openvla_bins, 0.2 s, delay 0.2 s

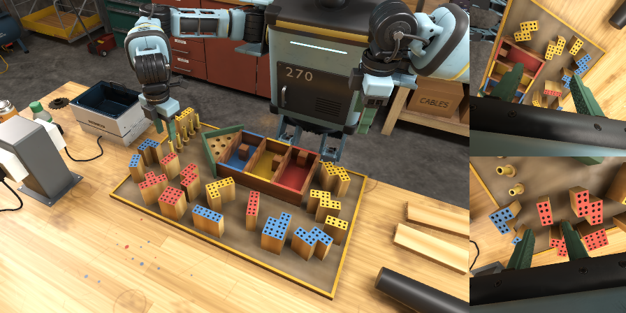R -203 -72 923, 2 70 71, 80 42 -44, 41. L 285 -89 708, 1 71 71, -16 70 -69, 69. Base. Camera 800, -2 -71 -71

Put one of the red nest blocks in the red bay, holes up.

129 139 138 128 128 128 96 125 166 143 129 177 180 160 128 128 128
